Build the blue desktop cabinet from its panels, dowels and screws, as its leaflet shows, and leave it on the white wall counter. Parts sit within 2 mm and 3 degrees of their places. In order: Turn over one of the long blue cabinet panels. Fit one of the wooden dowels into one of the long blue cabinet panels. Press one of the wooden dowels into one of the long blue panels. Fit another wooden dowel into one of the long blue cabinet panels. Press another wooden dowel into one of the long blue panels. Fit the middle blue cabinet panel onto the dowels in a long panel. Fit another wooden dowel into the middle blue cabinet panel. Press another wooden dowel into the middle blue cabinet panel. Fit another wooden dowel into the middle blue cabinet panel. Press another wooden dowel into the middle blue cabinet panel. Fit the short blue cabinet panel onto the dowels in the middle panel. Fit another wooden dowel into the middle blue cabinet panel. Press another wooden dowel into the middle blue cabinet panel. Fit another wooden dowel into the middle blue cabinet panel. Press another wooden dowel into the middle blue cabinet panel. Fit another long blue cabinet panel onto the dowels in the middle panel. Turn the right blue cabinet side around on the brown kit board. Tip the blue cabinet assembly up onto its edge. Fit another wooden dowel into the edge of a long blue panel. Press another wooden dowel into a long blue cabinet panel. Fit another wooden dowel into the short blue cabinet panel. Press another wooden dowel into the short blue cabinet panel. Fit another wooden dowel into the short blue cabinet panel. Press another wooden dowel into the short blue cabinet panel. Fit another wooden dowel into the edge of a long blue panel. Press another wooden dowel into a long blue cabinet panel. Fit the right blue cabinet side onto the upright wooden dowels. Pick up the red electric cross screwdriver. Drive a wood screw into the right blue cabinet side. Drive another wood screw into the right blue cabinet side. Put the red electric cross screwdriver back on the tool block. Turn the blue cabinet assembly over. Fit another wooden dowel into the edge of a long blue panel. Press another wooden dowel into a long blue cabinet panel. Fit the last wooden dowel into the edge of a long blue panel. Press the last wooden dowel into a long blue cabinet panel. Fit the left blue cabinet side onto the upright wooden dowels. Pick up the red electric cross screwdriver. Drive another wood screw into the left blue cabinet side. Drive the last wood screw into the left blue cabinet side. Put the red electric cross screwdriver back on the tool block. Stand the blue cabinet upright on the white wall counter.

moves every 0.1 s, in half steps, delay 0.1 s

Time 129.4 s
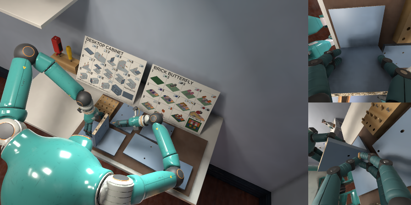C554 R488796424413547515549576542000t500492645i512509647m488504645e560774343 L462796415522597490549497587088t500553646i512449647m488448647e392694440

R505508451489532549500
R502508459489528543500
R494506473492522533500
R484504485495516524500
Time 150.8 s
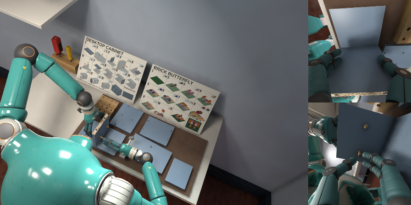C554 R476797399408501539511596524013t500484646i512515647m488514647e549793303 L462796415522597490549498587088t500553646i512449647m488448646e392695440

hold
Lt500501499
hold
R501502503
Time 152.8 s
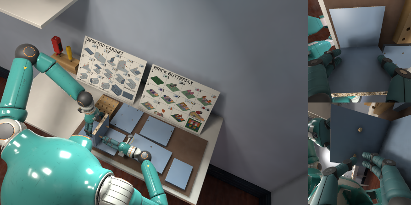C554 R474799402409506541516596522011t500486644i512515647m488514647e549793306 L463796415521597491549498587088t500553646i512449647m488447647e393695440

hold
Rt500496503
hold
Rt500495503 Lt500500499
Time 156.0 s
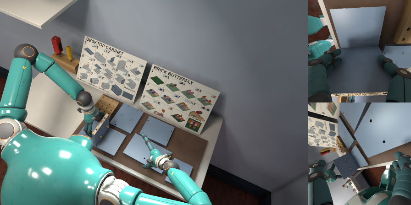C554 R526788384454564562518575436126t500412637i512586639m488586639e572710288 L462796415522597490549498587088t500553646i512449647m488448646e392695440

R532498491485514495500
R540498487481518494500
R547498485476522495500
R548498486475522494500
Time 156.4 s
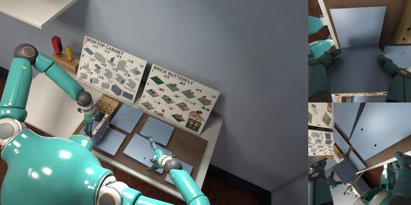C554 R534788381463573557513565425126t500413638i512586639m488586639e571711283 L462796415522597490549498587089t500553646i512449647m488447647e392695440

R548498486475522494500
R548498486477522493500
R547500485477522493500 Lm500500499
R547502485475522494500 Lm500501499
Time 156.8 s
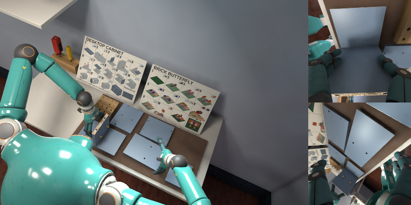C554 R544788378475584548501550413126t500413638i512586639m488586639e570712281 L462796415522597490549498587089t500553646i512449647m488447647e392695440

R548506486475522494500
R548508488475522492500
R546512487475520492500
R547516485476520495500
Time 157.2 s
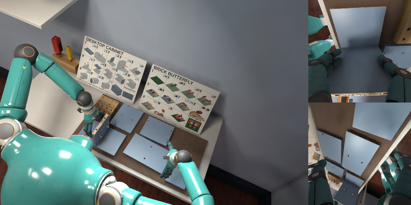C554 R555789374486593534488533406126t500413638i512586639m488586639e571710284 L462796415522597490549498587088t500553646i512449647m488448646e392695440

R548520486476522495500
R548522486475522492500
R548522488475520492500
R546524487475520494500
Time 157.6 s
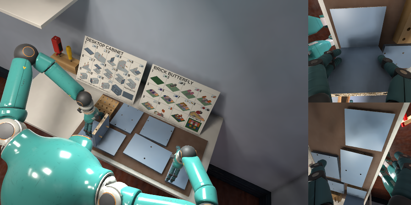C554 R566794370495598518474516405126t500413638i512586639m488586639e572705292 L462796415522597490549498587088t500553646i512449647m488448646e392695440

R542528486476520495500
R532534491485514495500
R521540494490508497500 Lm500500501
R509534497
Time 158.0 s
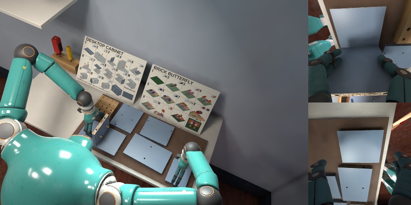C554 R575800367500600502462502408126t500413638i512586639m488586639e572700304 L462796415522597490549498587088t500553646i512449647m488448646e392695440

R503524499e497492529
R500516500 Lm500501500
R499508502
hold
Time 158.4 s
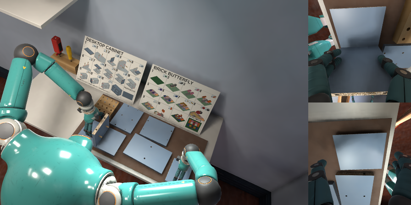C554 R576806367500600501460501408126t500413638i512586639m488586639e571699310 L462796415522597490549498587088t500553646i512449647m488448647e392695440

hold
R500500500
hold
hold
hold
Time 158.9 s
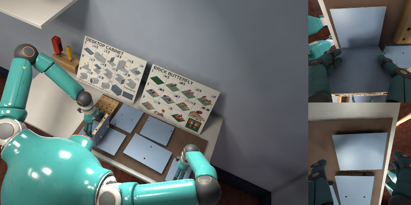C554 R576806367500600501460501408126t500413638i512586639m488586639e571699311 L462796415522597490549498587088t500553646i512449647m488448647e392695440

hold
R503514497498502499500
R506528495
R503534497499502502500e497500537
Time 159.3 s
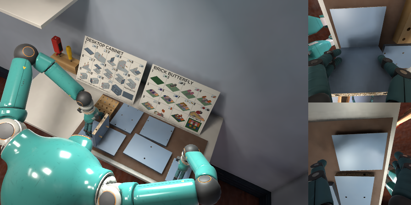C554 R576807367501600500460500409126t500413638i512586639m488586639e571699312 L462796415522597490549498587088t500553646i512449647m488448647e392695440

R500534500e495496536
R500528500e498504527
R500518500 Lm500500499
R500510500
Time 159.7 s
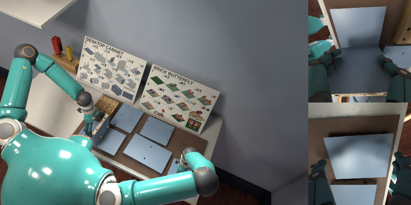C554 R577814366500600500459500409126t500413638i512586639m488586639e571699318 L462796415522597490549498587088t500553646i512449647m488448647e392695440

hold
hold
Rt500506504i500496503m500497503
Rt500514507i500488507m500489507
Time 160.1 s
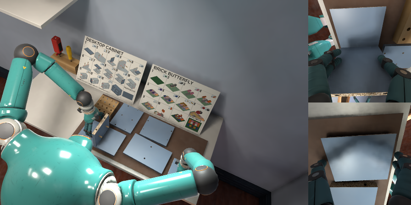C554 R577816367500600500459500409126t500413639i512586639m488586639e571700320 L462796415522597490549498587088t500553646i512449647m488448646e392695440

Rt500514506i500488507m500488507 Lm500500501
Rt500511504i500488505m500486505
Rt500499500i500497501m500496501
Rt500511504i500489504m500489504
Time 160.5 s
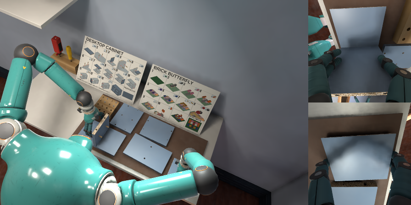C554 R577815366500600500459500409126t500422643i512577645m488577644e571700319 L462796415522597490549498587088t500553646i512449647m488448647e392695440

Rt500525507i500481506m500482506
Rt500530508i500478507m500478507
Rt500531508i500476507m500475507
Ri500475507
Lm500499500
Ri500476507
hold
R501500498
R501480498 L502498501500502500500
R502456501 L502498501500504500500
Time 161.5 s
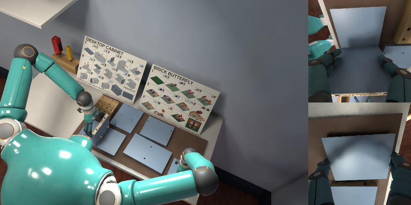C554 R577815366500600500459500409126t500423644i512576645m488576645e571699319 L462796415522597490549498587088t500553646i512449647m488448647e392695440

R501430503 L502498501
R500414500
R500420500
R500438500 Lt500500499
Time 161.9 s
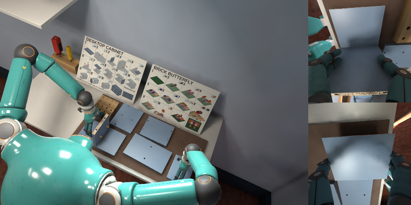C554 R577801367500600500459500409126t500423644i512576645m488576645e571697308 L462796415522597490550498586088t500553646i512449647m488448647e392695440

R502456501
R500470500
R500484500 L500500500m500501500
hold
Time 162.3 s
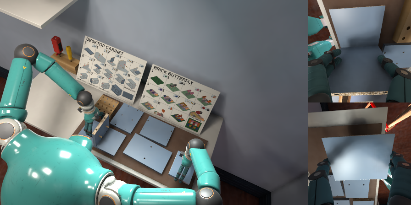C554 R577791366500600500459500409126t500423644i512576645m488576645e571698300 L462796415522597490550498586088t500553645i512449647m488447647e392695440

hold
hold
hold
hold
R501498498501502498500 Lt500501501
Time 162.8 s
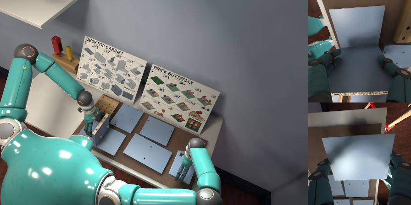C554 R577790367500600500459500409126t500423644i512576645m488576645e571698300 L462796415522597490550498586088t500553645i512449647m488448647e392695440

R503498497t500532507i500478506m500477506
R503496497
R503496497500502500500
R504494495501504498500e497500495
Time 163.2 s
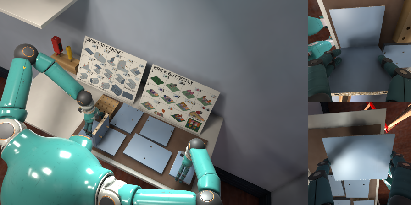C554 R577790366500600500458500409126t500423644i512576645m488576645e571699299 L462796415522597490550498586088t500553646i512449647m488448647e392695440

R504494493e495498494
R504494495501502498500e496500492
R504496493501504498500e498504493
R506494494500506500500e499506489 Lt500500499
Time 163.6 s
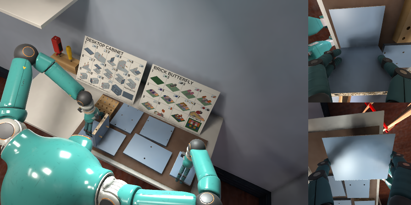C554 R578789365502600500456501410126t500423644i512576645m488576645e571699297 L462796415522597490550498586088t500553646i512449647m488448647e392695440

R504494495500504500500e499502491
R502496494500504500500e499504491
R499496496502504501500e501506490
R497496495502504501500e501506490
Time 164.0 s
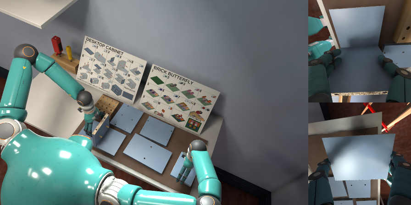C554 R579788364502600501453501412126t500423644i512576645m488576645e571700295 L462796416522597490550498586088t500553645i512449647m488448647e392695440

R497498497500504500500e500506492
R496500499500504500500e504510493
R493500502502504501500e506514494
R491498503501502503500e504512493
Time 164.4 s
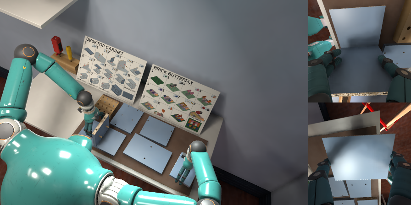C554 R578788363501600501450502413126t500423644i512576645m488576645e571702293 L462796415522597490550498586088t500553645i512449647m488448647e392695440

R488500505501502503500e505512497 Lt500500501
R487502507501500503500e506514500
R485500508501500503500e506512502
R484500510501500503500e510510503 Lt500499500
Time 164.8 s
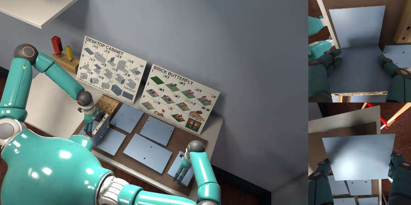C554 R575788364500600502450502414126t500423644i512576645m488576645e572705292 L462796415522597490550498586088t500553646i512449647m488448647e392695440

R482500511501498503500e511510505
R481498515e510510509
R476498516499496502500e510512516
R474500517499496504500e509512518
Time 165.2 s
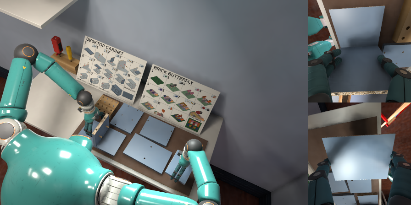C554 R571788367498600503451501413126t500423644i512576645m488576645e573707294 L462795416522597490550498586087t500553646i512449647m488448647e392695440

R476498516499496502500e507508519
R481496513500496500500e505504512
R484494512500496500500e504504514
R482496511497496501500e505500512 Lt500501500
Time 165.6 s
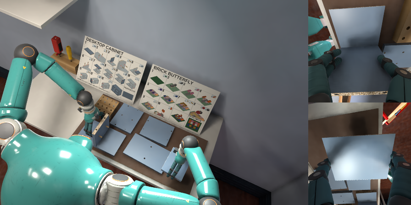C554 R567788369497600502453501412126t500423644i512576645m488576645e574708296 L462796415522597490550498586087t500553646i512449647m488448647e392695440

R484494512498496499500e504500514
R484494510498496499500e503500516
R487494508501496498500e501496509
R489494507501496498500e501496511
